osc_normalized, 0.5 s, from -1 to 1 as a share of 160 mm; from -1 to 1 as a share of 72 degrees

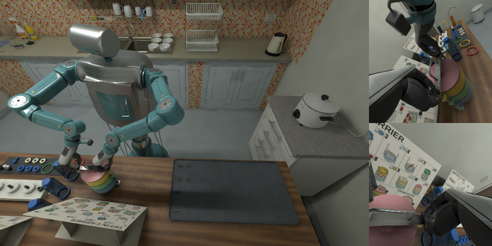R 481 -83 209, 0 0 -100, 91 -41 0, 18, tips 8 29 123, 22 62 125, 4 63 124. L 451 73 209, 0 0 -100, -68 73 0, 18, tips 22 -32 124, 21 -67 126, 4 -62 124. Base. Camera 773 548 991, -66 -13 -74, -19 98 0

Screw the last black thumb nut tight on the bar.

[0.001, 0.006, 0.005, 0.001, 0.001, -0.003, 0.94, 0.017, 0.008, -0.001, 0.000, 0.000, 0.000, 0.000, 0.000, 0.000, 0.005, -0.003, 0.002, 0.000, -0.004, -0.007, 0.95, -0.012, 0.001, -0.005, 0.000, 0.000, 0.000, 0.000, 0.000, 0.000, 0.000, 0.000, 0.000]
